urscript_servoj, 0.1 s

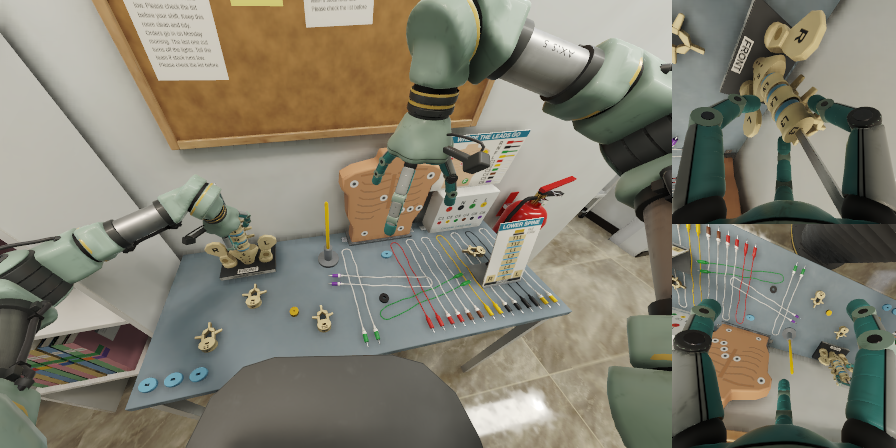R joints 110 32 -79 105 -117 134 118, 432 -133 1220, 0 0 -100, 0 100 0, 142, tips 0 -82 147, 71 41 147, -71 41 147. L joints 69 49 -72 101 -156 98 94, 599 306 972, 44 10 -89, 23 95 22, 62, tips 0 39 147, 33 -19 146, -34 -20 147. Torso joints 431. Base. Camera 110 -1 1471, 72 -1 -69, -2 -100 0
servoj([1.9143, 0.5609, -1.3712, 1.8359, -2.0503, 2.3463, 2.0584]) # right
rq_move(0) # right
set_thumb([0.000, -0.082, 0.147]) # right
set_index([0.071, 0.041, 0.147]) # right
set_middle([-0.071, 0.041, 0.147]) # right
servoj([1.2111, 0.8564, -1.2640, 1.7618, -2.7305, 1.7101, 1.6449]) # left
rq_move(144) # left
set_thumb([0.000, 0.039, 0.147]) # left
set_index([0.033, -0.019, 0.146]) # left
set_middle([-0.034, -0.020, 0.147]) # left
set_torso([0.431])
set_base([0.000, 0.000, 0.0000])

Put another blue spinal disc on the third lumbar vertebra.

servoj([1.9145, 0.5608, -1.3702, 1.8377, -2.0500, 2.3468, 2.0602]) # right
servoj([1.2015, 0.9444, -1.2612, 1.9375, -2.7381, 1.7734, 1.7058]) # left
set_index([0.034, -0.019, 0.146]) # left
set_base([0.000, 0.000, 0.0004])
